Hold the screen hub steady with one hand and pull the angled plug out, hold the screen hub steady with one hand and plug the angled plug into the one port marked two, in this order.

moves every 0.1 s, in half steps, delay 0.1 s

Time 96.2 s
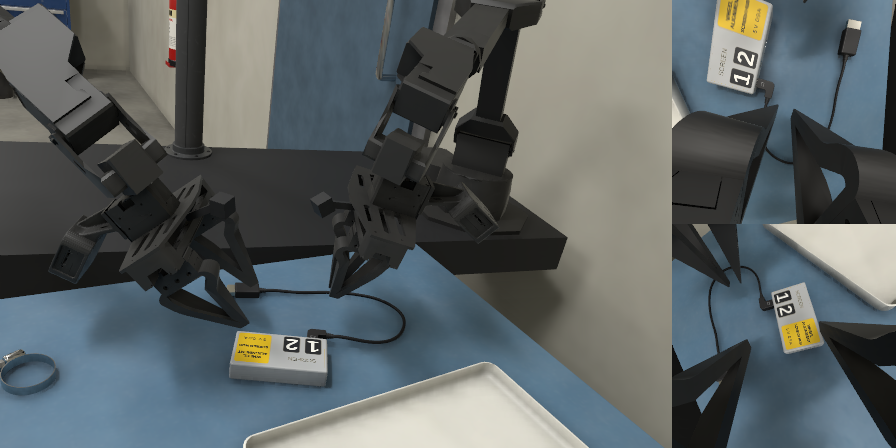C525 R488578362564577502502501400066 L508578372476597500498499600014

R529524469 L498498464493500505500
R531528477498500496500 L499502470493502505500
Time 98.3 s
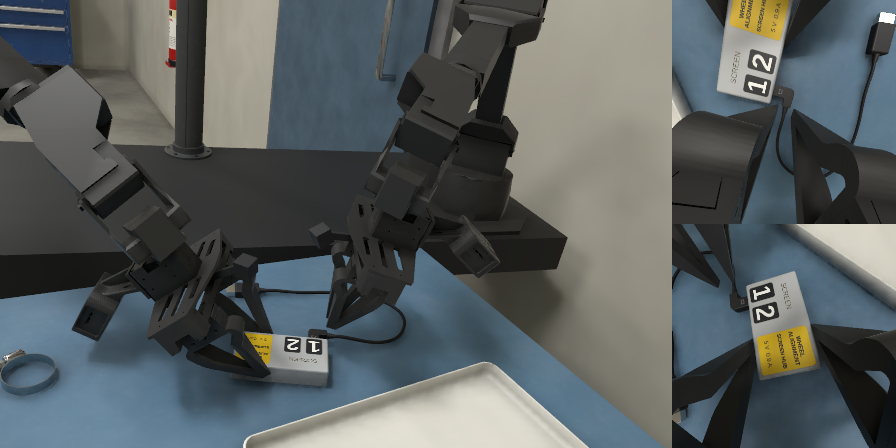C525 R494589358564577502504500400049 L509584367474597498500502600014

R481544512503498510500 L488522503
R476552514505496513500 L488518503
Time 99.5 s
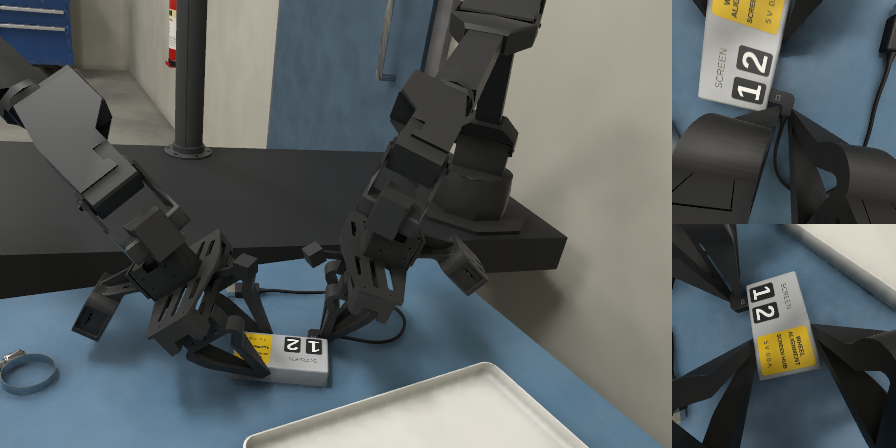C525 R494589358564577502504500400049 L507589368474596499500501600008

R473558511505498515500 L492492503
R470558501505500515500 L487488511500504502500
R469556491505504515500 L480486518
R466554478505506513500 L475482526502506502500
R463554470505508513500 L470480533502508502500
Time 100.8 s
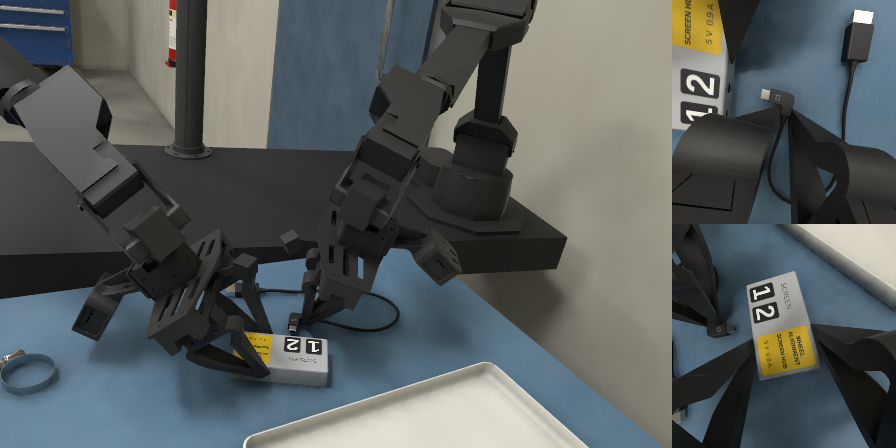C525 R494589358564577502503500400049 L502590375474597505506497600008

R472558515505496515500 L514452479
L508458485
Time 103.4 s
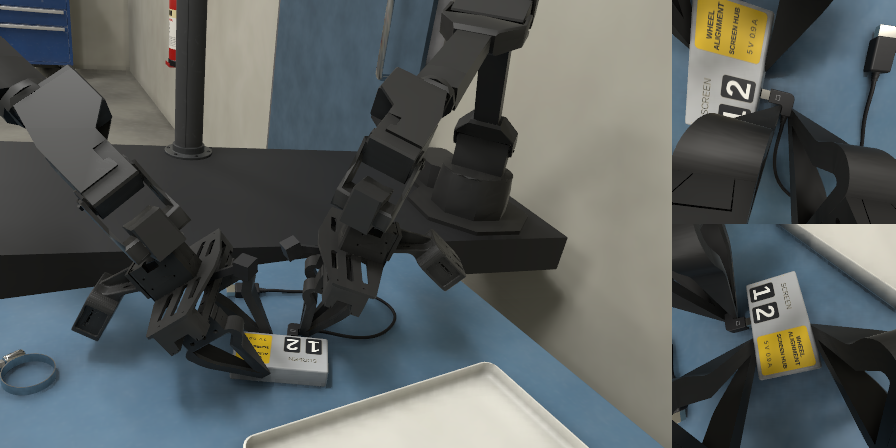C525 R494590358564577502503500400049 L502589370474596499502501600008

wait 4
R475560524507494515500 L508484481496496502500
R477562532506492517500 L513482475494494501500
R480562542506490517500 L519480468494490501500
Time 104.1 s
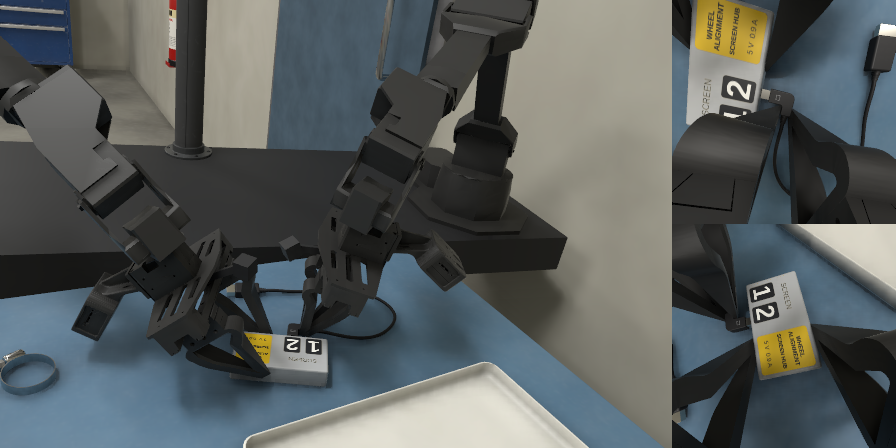C525 R494590358564577502503500400049 L502589369474597499503501600008

R481564552506488517500 L526478460492488503500
R483566567506486517500 L531476453490486503500
R485566583506482519500 L538472444488484503500
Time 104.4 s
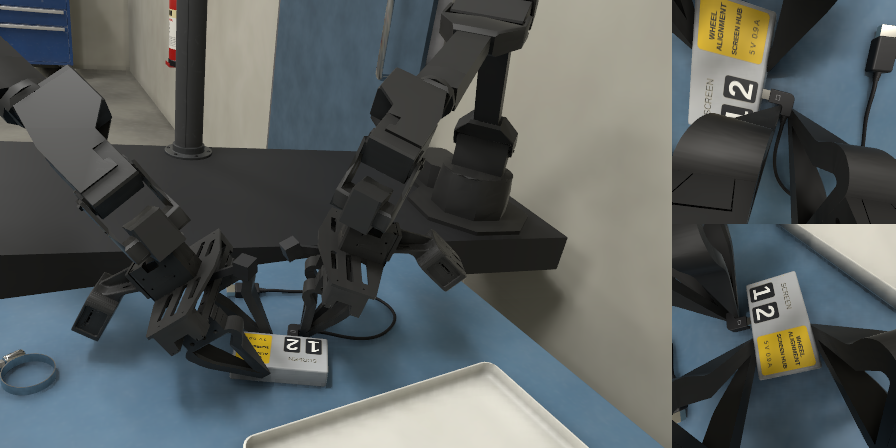C525 R494590358564577502504500400049 L502589369474597499502501600008

R490568601508478519500 L545468434485480505500
R492570618508474519500 L550466425483476504500
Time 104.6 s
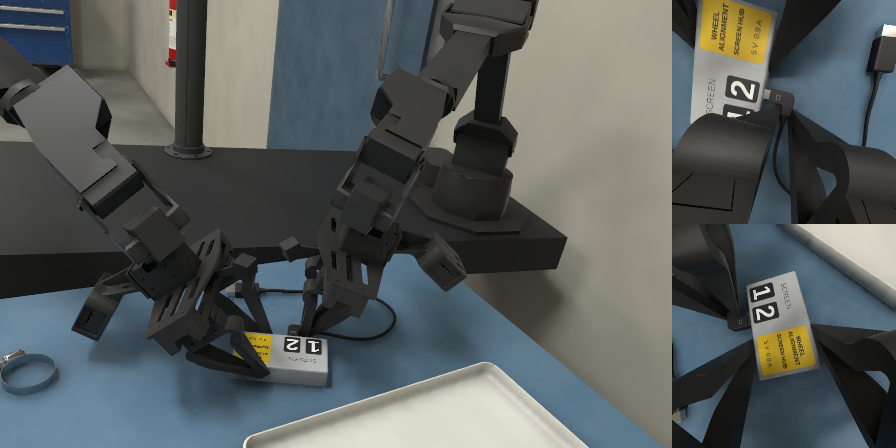C525 R493590358564577502504500400049 L502589369474597499502502600008

R493570630508472521500 L555464419483474504500
R494572638508470521500 L559462416481474504500
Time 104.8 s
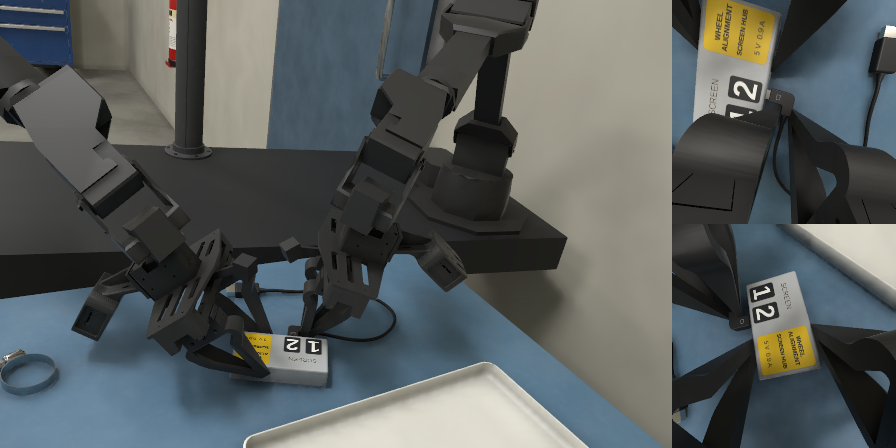C525 R493590358564577502503500400049 L502588368474597498501502600008

R494572640
hold
hold
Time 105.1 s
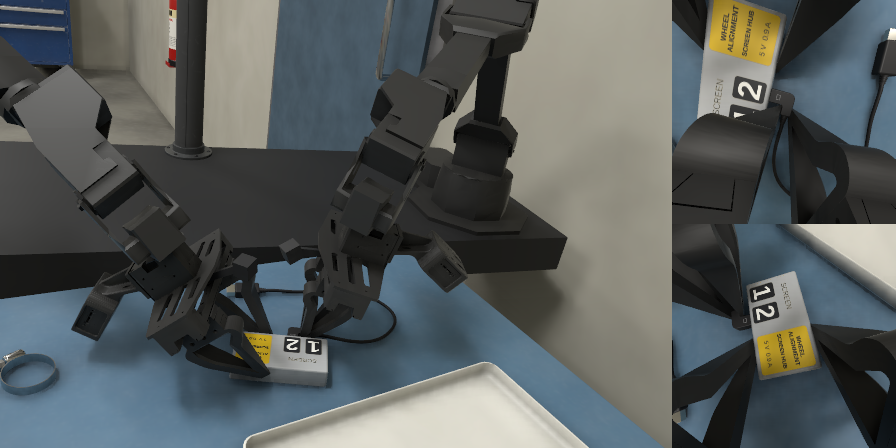C525 R493590358564577502503500400049 L502588368474597498500502600008

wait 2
R492568620508474519500 L547462436485480505500
R490566597508478519500 L533462451487486505500
R485564569506484517500 L515464471489492505500
R480562540506490517500 L501464492491498505500
R477560528507494515500 L492464501493500505500
R474560519505496515500 L489466507494502503500
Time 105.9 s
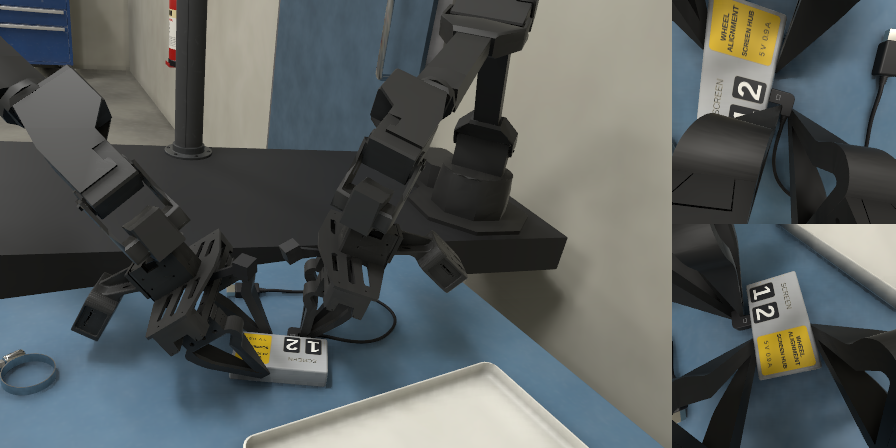C525 R493590358564577502503500400049 L502588368474596498500503600008

R474560517 L487466507
R474560515 L487466507496504504500
hold
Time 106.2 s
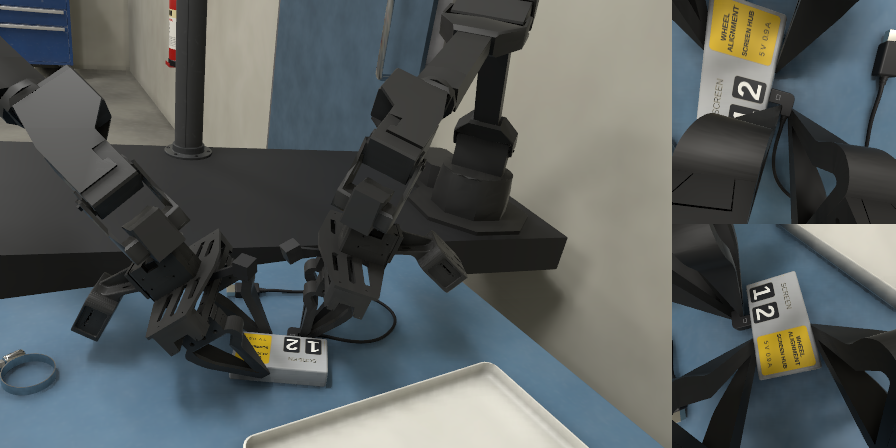C525 R493590358564577502504500400049 L502588368474596497500503600008

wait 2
L492468499496502504500
L495472493496500504510
L497472492494500503506
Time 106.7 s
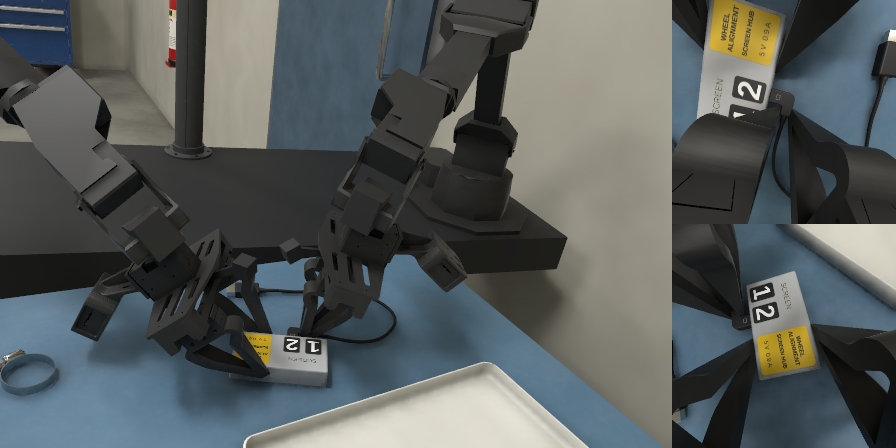C525 R493590358564577502504500400049 L502588368474596497500503600008

hold
hold
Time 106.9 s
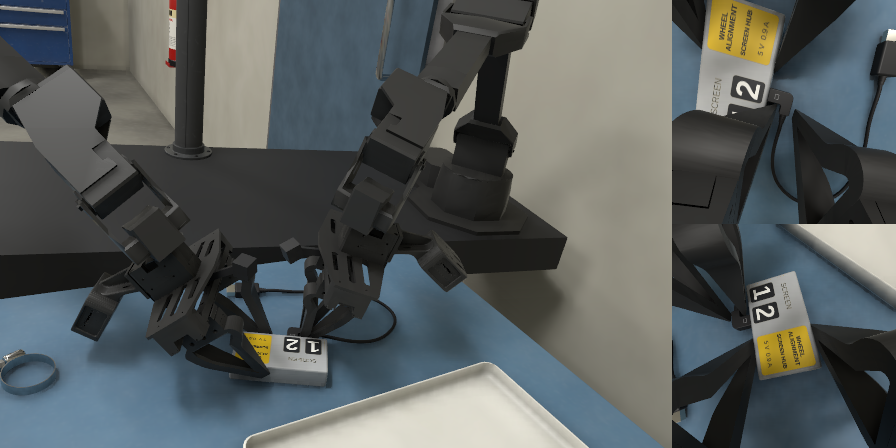C525 R493590358564577502504500400049 L502588368474596498500502600014

R476556514 L497470490
R483538510503498510500 L499454490
R491518507501498506517 L501434486491498505500
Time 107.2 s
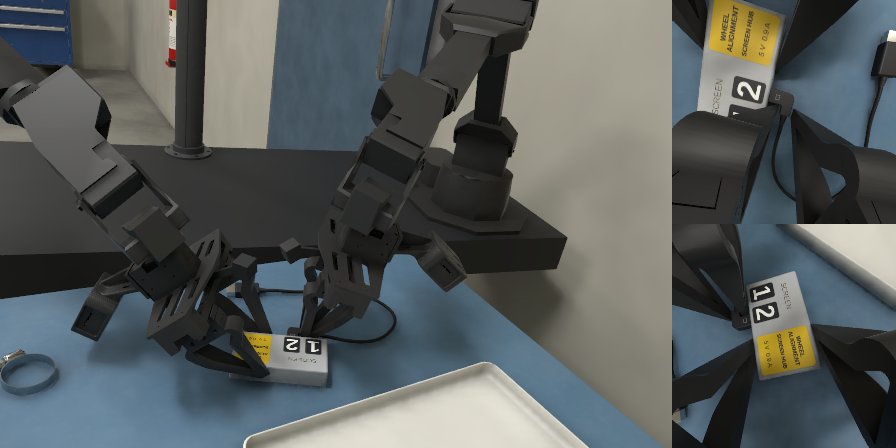C525 R493590358564577502504500400049 L502588368474596497500503600014

R500496502500500500500 L505416486
R508476499498500496500 L512400483
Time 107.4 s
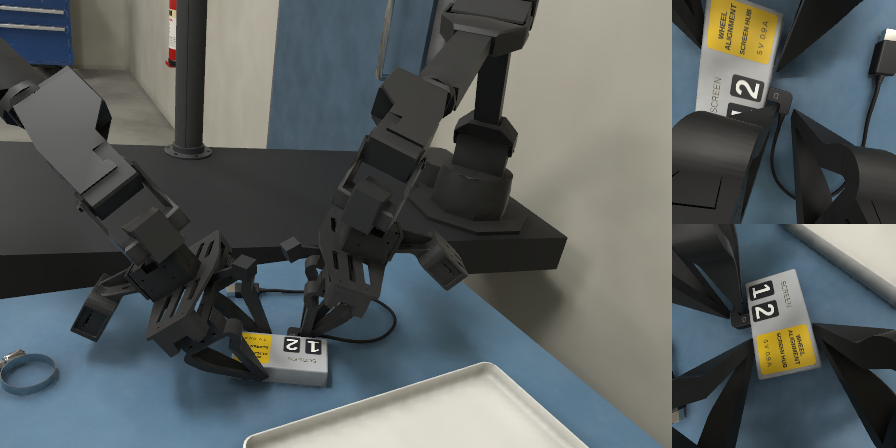C525 R493591358563578502504500400064 L502588368474597498500502600014

R513464495499502492500 L517386488
R511460495 L527380493
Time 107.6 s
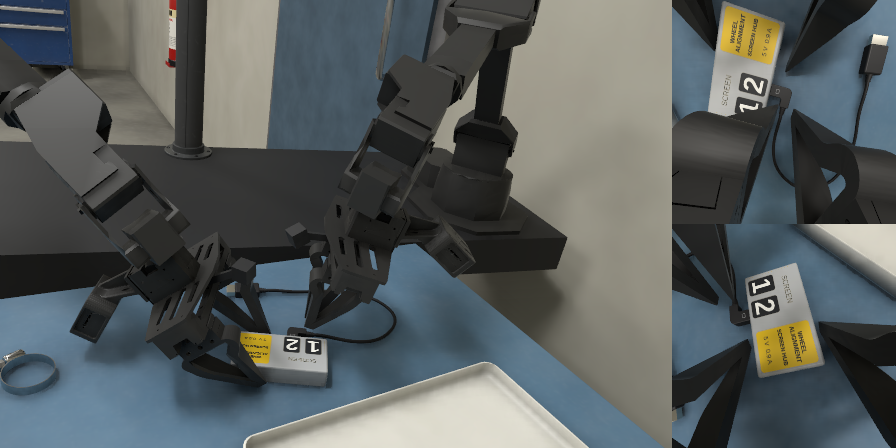C525 R493591358562578502504500400065 L503583368473596498499502600014

R503442494 L534380500
R490418495 L542384504492500503540
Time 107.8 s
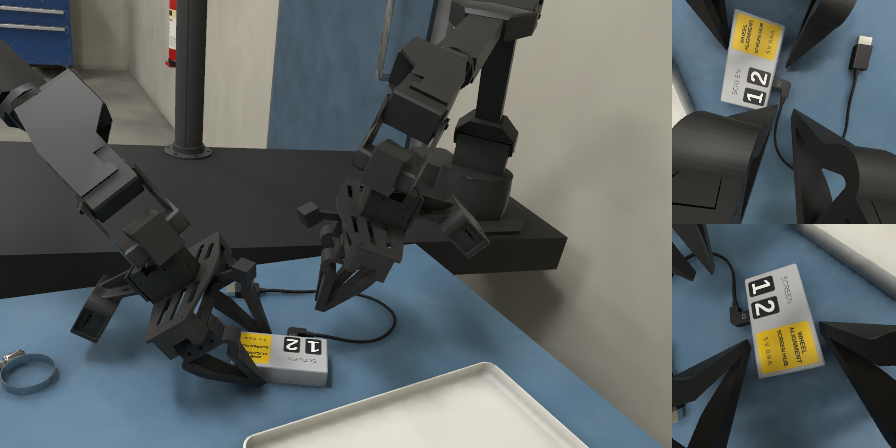C525 R493591358563578503504500400066 L506577368473596498499502600014

R468384495 L544396507492502503540
R452358497 L541410508492500503531
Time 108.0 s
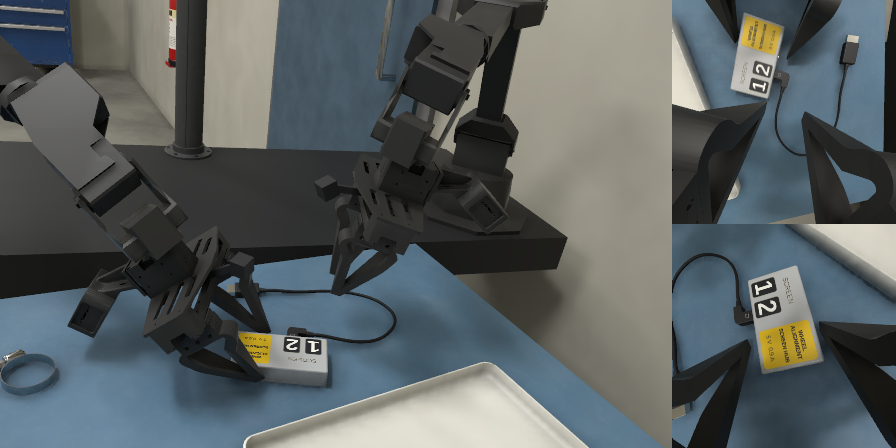C525 R492588359562578503504501400066 L509571369473596498499502600050

R444356498 L532426505492500503500
R448372501 L521440506
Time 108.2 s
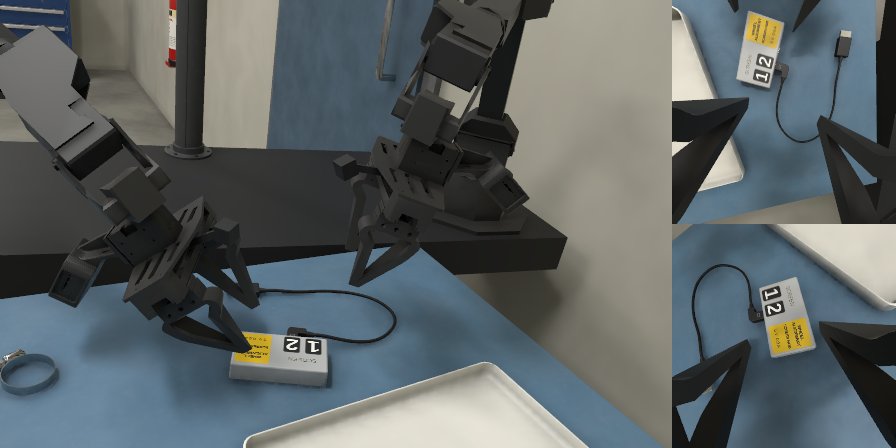C525 R488579359563578503503501400066 L512566369473596497499503600066

R464406502
L508460503
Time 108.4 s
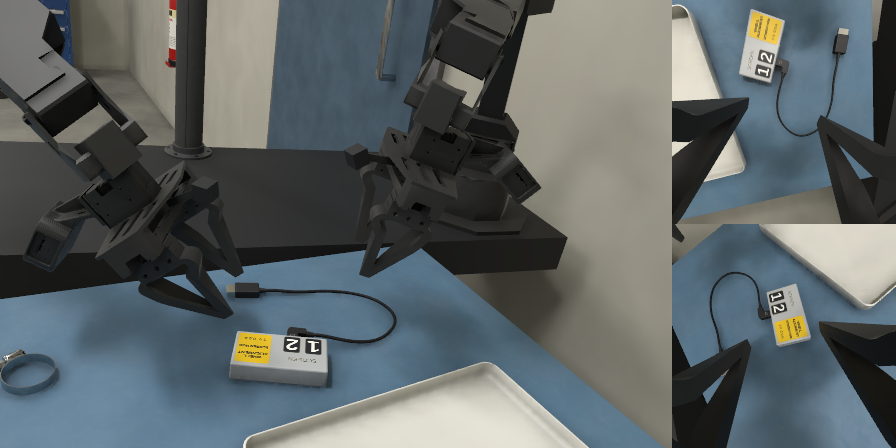C525 R483572359563577503503501400066 L514564370473596497499503600066

L504464500
R498462500
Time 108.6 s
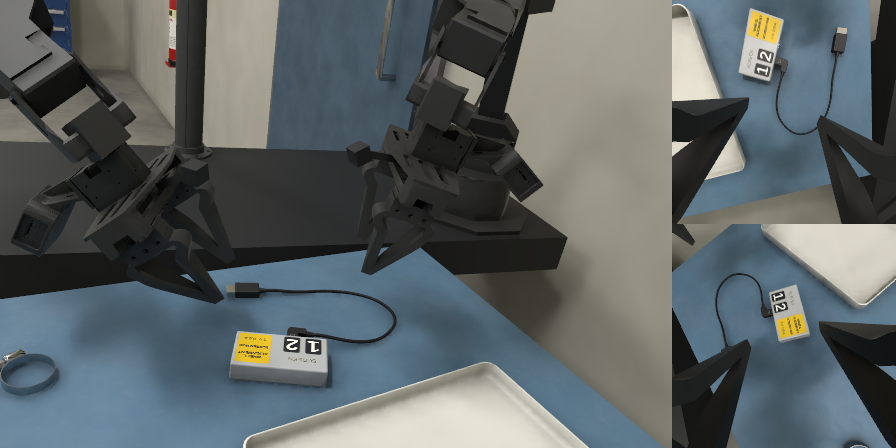C525 R482570359563577503503501400066 L514564370473596497499503600066

hold
hold
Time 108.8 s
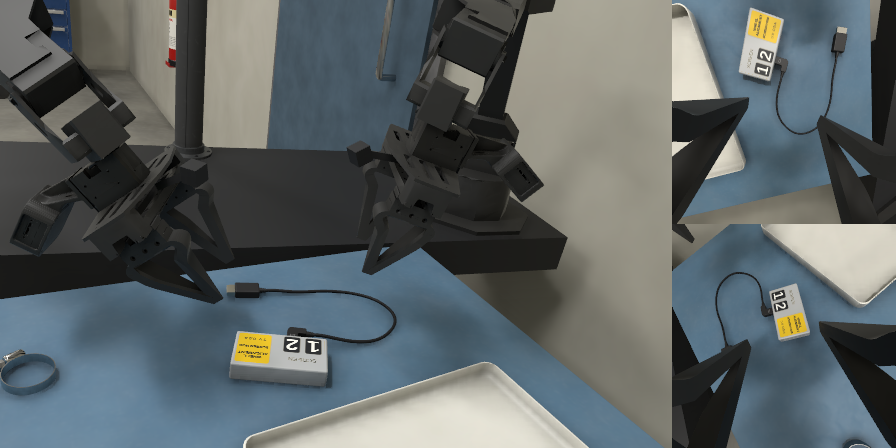C525 R482570359563578503503501400066 L514564370473596497499503600066

hold
hold
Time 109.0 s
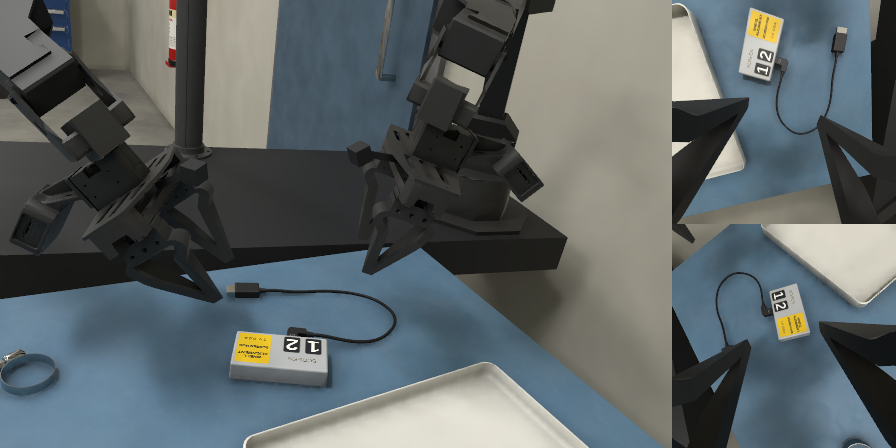C525 R482570359563578503503501400066 L514564370473596497499503600066

hold
hold
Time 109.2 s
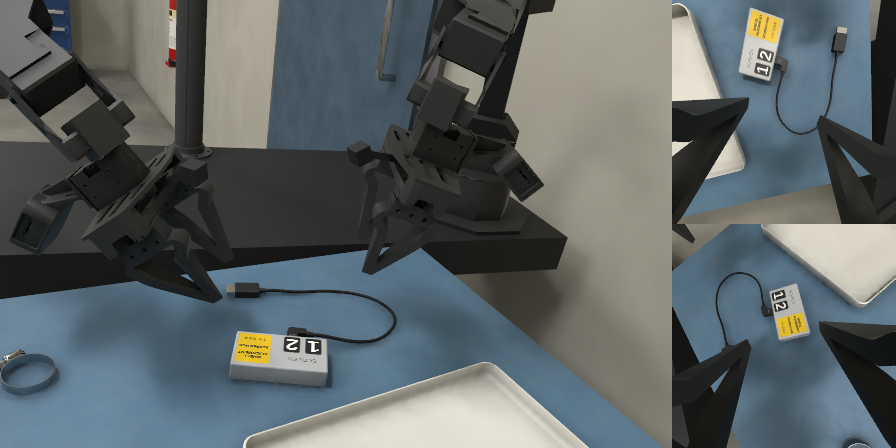C525 R482570359563578503503501400066 L514564370473596497499503600066

hold
hold
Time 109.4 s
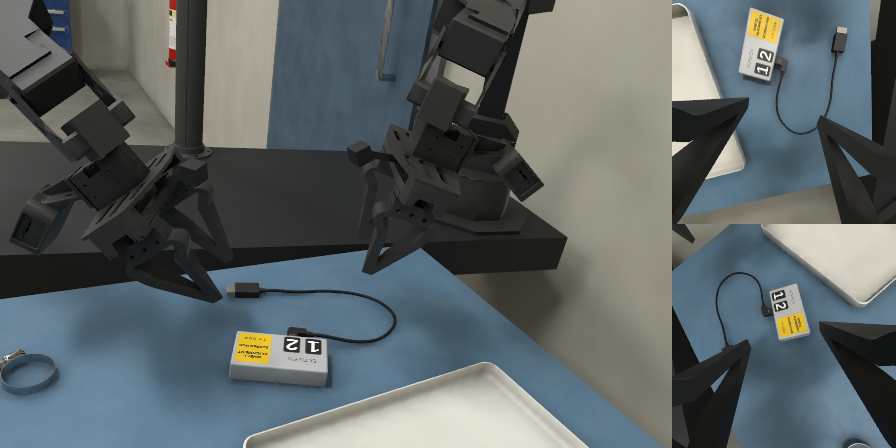C525 R482570359563578503503501400066 L514564370473596497499503600066

done
